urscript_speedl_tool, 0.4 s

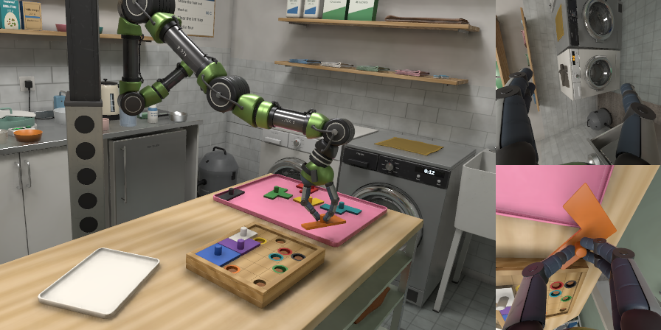R 237 457 1076, 20 96 -18, 91 -25 -32, 7, tips 0 -12 145, 12 11 146, -12 12 147. L -67 274 1991, 77 44 45, -38 90 -22, 126, tips 0 75 145, 12 -74 147, -12 -74 147. Base. Camera 548, 2 29 96, 100 -7 0

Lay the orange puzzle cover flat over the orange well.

speedl(in_tool([-0.144, 0.002, 0.013, 0.06, -0.05, 1.33]), a=5) # right
rq_move(255) # right
set_thumb([0.000, 0.000, 0.000]) # right
set_index([0.000, 0.000, 0.000]) # right
set_middle([0.000, 0.000, 0.000]) # right
speedl(in_tool([0.000, 0.000, 0.000, 0.00, 0.00, 0.00]), a=5) # left
rq_move(0) # left
set_thumb([0.000, 0.000, 0.000]) # left
set_index([0.000, 0.000, 0.000]) # left
set_middle([0.000, 0.000, 0.000]) # left
set_base([0.000, 0.000, 0.000])
